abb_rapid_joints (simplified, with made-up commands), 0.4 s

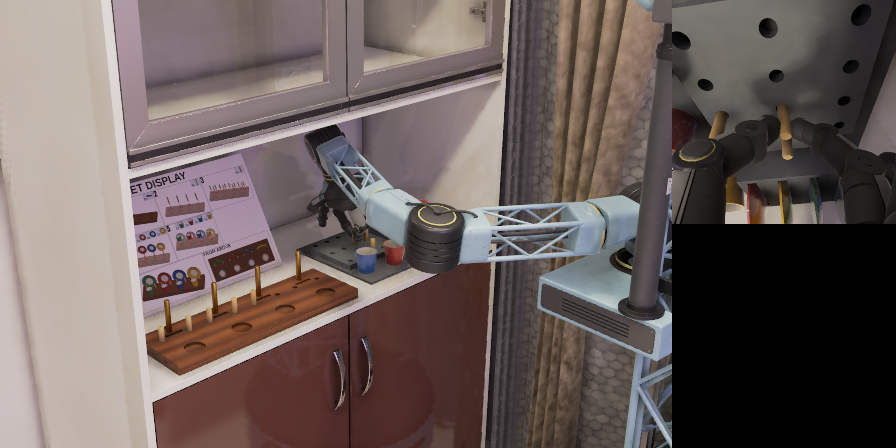R joints -69 89 -100 84 71 93 -11, 732 282 57, 3 -35 -94, 99 -10 6, 5, tips 0 -14 175, 30 108 170, 0 14 177, -30 108 170. Torso joints 463. Camera -949 1700 970, 72 -58 -37, -63 -77 -1
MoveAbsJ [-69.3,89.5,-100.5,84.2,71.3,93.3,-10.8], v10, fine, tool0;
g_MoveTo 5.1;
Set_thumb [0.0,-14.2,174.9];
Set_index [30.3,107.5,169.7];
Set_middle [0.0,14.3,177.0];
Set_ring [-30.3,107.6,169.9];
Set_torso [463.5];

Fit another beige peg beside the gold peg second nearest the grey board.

MoveAbsJ [-69.3,87.9,-101.0,83.6,69.8,94.0,-10.8], v50, fine, tool0;
g_MoveTo 0.0;
Set_thumb [0.0,5.4,165.3];
Set_index [30.3,98.5,175.1];
Set_middle [0.0,-15.9,160.8];
Set_ring [-30.3,99.6,173.9];
